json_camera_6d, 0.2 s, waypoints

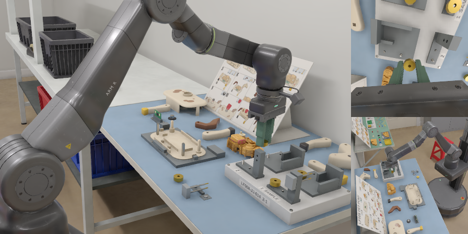R 243 64 1107, -3 93 35, -71 23 -66, 25. Base. Camera 545, 3 -93 -36
{"arm": {"position": [0.243, 0.064, 1.107], "rotation": [0.702, 0.272, -0.659, -0.712, 0.228, -0.664], "gripper": 0.025}, "base": [0.000, 0.000, 0.000]}

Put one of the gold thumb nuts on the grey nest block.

{"arm": {"position": [0.261, 0.073, 1.119], "rotation": [0.772, 0.248, -0.586, -0.635, 0.253, -0.729], "gripper": 0.016}, "base": [0.000, 0.000, 0.000]}
